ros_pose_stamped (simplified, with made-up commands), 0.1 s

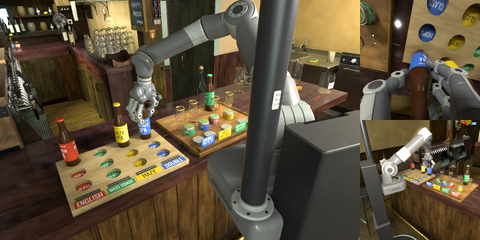R 627 293 140, 16 10 -98, -51 86 1, 51, tips 0 -38 175, 30 20 178, 0 36 178, -30 22 178. Base. Camera -376 403 622, 85 -25 -46, -29 -95 -4
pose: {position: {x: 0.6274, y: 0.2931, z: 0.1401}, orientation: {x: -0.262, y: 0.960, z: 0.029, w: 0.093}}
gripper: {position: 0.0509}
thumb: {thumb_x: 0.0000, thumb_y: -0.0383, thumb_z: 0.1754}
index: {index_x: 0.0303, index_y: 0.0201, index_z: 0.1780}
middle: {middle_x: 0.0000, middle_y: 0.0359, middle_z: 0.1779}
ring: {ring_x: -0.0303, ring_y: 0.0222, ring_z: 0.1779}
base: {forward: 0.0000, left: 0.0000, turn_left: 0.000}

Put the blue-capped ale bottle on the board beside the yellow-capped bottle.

pose: {position: {x: 0.6274, y: 0.2925, z: 0.1412}, orientation: {x: -0.262, y: 0.960, z: 0.029, w: 0.093}}
gripper: {position: 0.0519}
thumb: {thumb_x: 0.0000, thumb_y: -0.0403, thumb_z: 0.1754}
index: {index_x: 0.0303, index_y: 0.0211, index_z: 0.1780}
middle: {middle_x: 0.0000, middle_y: 0.0369, middle_z: 0.1779}
ring: {ring_x: -0.0303, ring_y: 0.0232, ring_z: 0.1779}
